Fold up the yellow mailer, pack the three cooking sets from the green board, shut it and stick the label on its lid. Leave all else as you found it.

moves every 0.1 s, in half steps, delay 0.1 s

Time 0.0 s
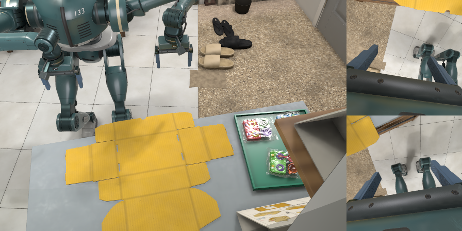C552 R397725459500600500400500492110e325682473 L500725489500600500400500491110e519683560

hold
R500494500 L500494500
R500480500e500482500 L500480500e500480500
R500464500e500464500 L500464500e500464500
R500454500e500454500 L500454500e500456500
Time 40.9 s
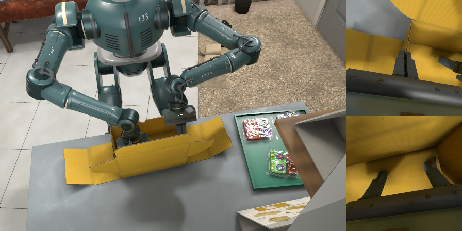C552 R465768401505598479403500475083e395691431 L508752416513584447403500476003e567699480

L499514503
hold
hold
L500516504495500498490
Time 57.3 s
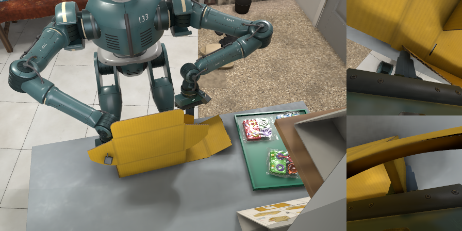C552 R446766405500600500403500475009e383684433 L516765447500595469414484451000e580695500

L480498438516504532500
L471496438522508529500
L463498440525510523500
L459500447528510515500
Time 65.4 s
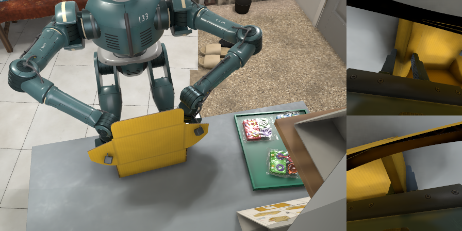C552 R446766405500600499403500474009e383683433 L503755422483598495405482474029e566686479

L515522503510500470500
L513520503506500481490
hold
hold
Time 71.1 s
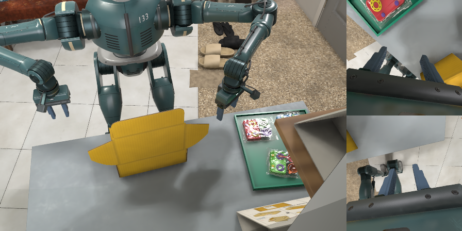C552 R397735433500600500402500479037e331679470 L550740441499600500436499423075e582680510

L529502512500464500507
L529502512500464500500
L529502512500464500507
L530502511500464500500
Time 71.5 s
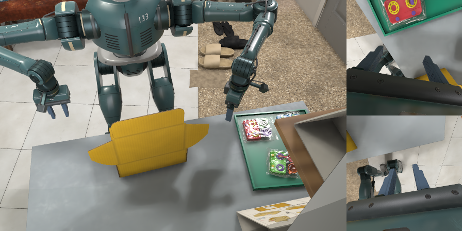C552 R397735433500600500402500479037e331679470 L556740444499600500459500409089e584682514

L530502511500464500507
L530502511502464499500
L529504512502464499507
L529504512500462500500
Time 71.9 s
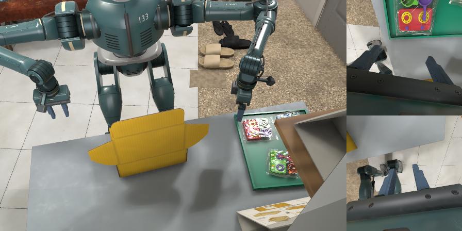C552 R397735433500600500402500479037e332679470 L562740447499600500486500401103e585684519

L528502511500466500500
L517500507500480500500
hold
hold
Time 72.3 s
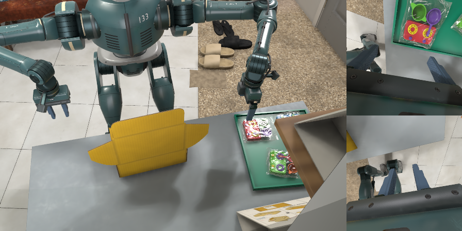C552 R397735433500600500402500479037e332679470 L568741449499600500509500400110e586685523

hold
hold
hold
R499500498
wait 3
B501502499
B505509498
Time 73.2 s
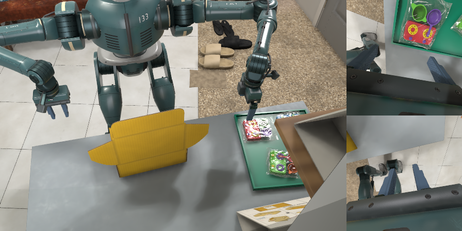C552 R397735433500600500402500479037e332679469 L568741449499600500509500400110e586685523

B511517496
B515524495
B516526495
B515524495
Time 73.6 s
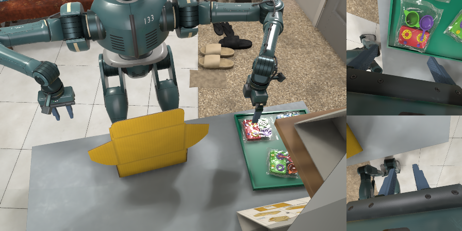C552 R401735431500600500402500480037e338679468 L572741446500600500508500400110e593685519

L500500500 B511517496
R498500501 B505508498
hold
hold
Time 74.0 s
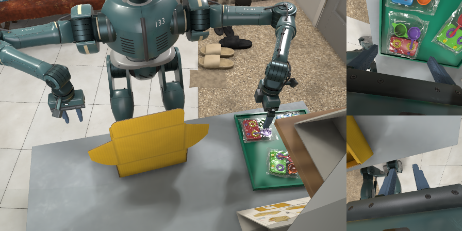C552 R410735428500600500402500481037e346679466 L582741440499600500507500400110e601685514

hold
hold
hold
L508536498500502500500
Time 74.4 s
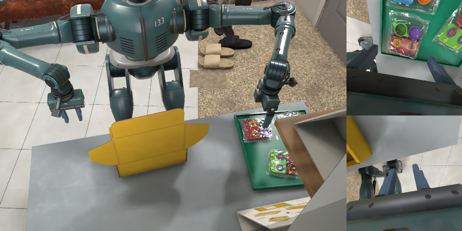C552 R410735429500600500402500481037e345679466 L581741441499600500507500400110e601685514

L514574497
L515588499500502500500
L508580498499502498500
L502564499
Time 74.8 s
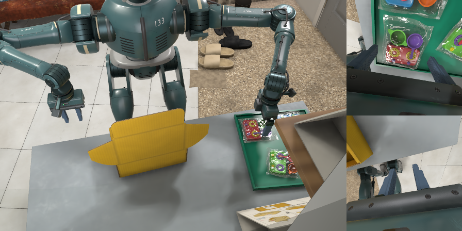C552 R410735429500600500402500481037e345679466 L584756440500600500505500400110e601688513

L502546499
L502524499
L500508500
hold
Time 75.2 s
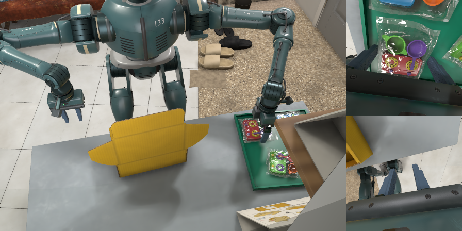C552 R410735429500600500402500481037e345679466 L584764440500600500505500400110e601690511

L501500502500500500484
hold
hold
hold
hold
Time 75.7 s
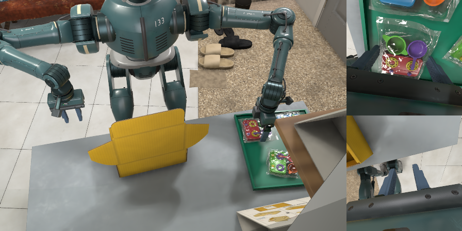C552 R410735429500600500402500481037e345679466 L584764440500600500505500400101e601691512

hold
L493458499500504500500
L484418499500508500500e500478509
L469422500500520500500
L451452500501532502500
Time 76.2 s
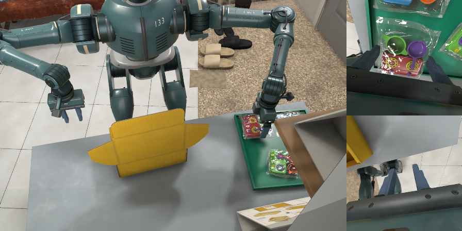C552 R410735429500600500402500481037e345679466 L583755440500600499502499400101e601688513

L442472500500536500500
L440478501500536500500
L440480501500538500500
L440480501500538500500
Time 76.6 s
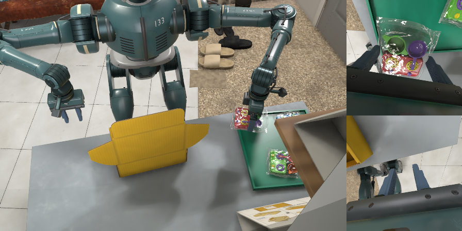C552 R410735429500600500402500481037e345678466 L571747440500600500477500403101e600686510

L439480500500536500500e490480471
L438482498501536502500
L436482497501538502500
L431482497500538500500
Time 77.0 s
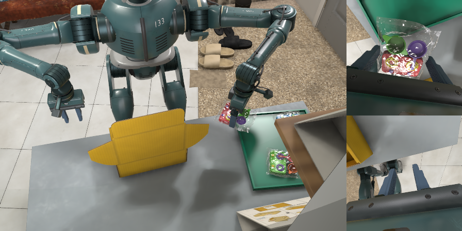C552 R410735429500600500402500481037e345679466 L558743440500600500451500413101e598682504

L425482493500536500500
L418484488500536500500
L410486483500536500500
L405490476500534500500e452474423
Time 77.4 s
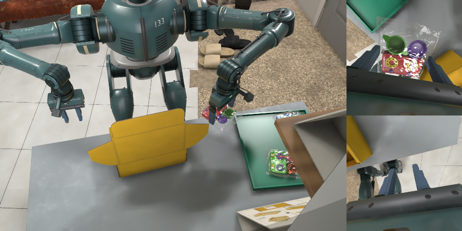C552 R410735429500600500402500481037e346679466 L541739439500600500428500430101e594679493

L402492471501528502500e444476421
L403496468501522502500e439484423
L404500466498520501500e434492428
L405500463498518501500e427494432
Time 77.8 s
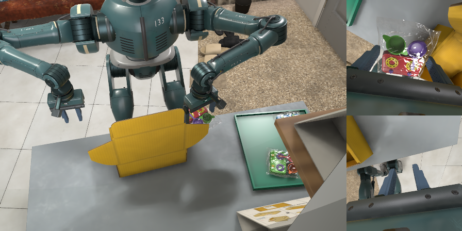C552 R410735429500600500402500482037e345678466 L520738433500600501415501448101e582674476

L404500461498518501500e423496436
L404500461498518501500e418500441
L405500463500518500500e415500447
L405500463500516500500
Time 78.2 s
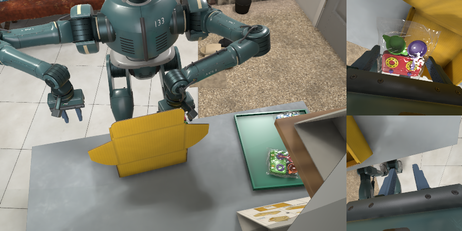C552 R410735429500600500402500481037e345679466 L499738425500600500408500460101e564673461

L405500463498516501500
L412500464498516501500
L446500478498510501500
hold
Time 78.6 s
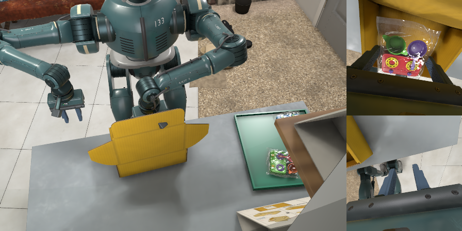C552 R410735429500600500402500482037e345679466 L478738417501600500404501472101e545675452

L501500497
L502500499
L500506500
L501542497
